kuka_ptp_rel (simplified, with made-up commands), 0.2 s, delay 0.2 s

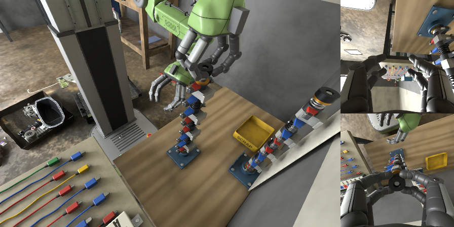R joints -24 15 69 29 60 -148 10, 549 10 1089, 0 0 -100, 27 96 0, 12, tips 18 -15 130, 18 12 130, -18 14 130, -18 -13 130. L joints -3 -37 67 56 72 -97 -148, 411 13 891, 6 -67 -74, 100 9 0, 50, tips 19 33 147, 18 -33 147, -18 -33 147, -18 33 147. Torso joints 815. Base. Camera 708 -250 1285, -46 48 -75, 68 74 5

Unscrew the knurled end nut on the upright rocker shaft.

R: PTP_REL {A1 0.03, A2 -0.07, A3 -1.58, A4 1.82, A5 0.55, A6 -0.55, A7 -23.86}
R: GRIP(0.0)
L: PTP_REL {A1 0.01, A2 0.58, A3 -0.96, A4 -0.08, A5 -0.14, A6 0.43, A7 -0.51}
L: GRIP(49.7)
SET_torso({t1 4.2})
